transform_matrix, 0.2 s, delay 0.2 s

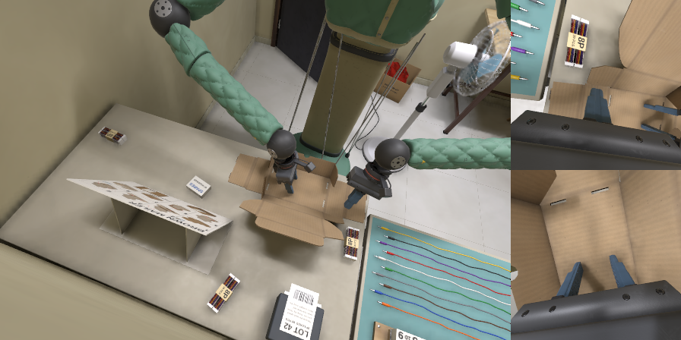R 604 -8 817, -6 32 -95, 99 17 0, 50. L 619 185 871, 45 -15 -88, 10 -97 22, 0. Base. Camera 1101 50 1641, -50 -20 -84, -45 89 5
right matrix: -0.157 0.986 -0.055 0.604 0.932 0.166 0.321 -0.008 0.326 -0.001 -0.945 0.817; gripper: 0.050
left matrix: 0.887 0.105 0.451 0.619 0.193 -0.969 -0.154 0.185 0.421 0.223 -0.879 0.871; gripper: 0.000
base: 0.000 0.000 0.000

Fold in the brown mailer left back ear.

right matrix: -0.155 0.986 -0.055 0.604 0.933 0.164 0.321 -0.008 0.326 -0.002 -0.945 0.809
left matrix: 0.872 0.110 0.477 0.690 0.191 -0.974 -0.125 0.210 0.451 0.200 -0.870 0.848
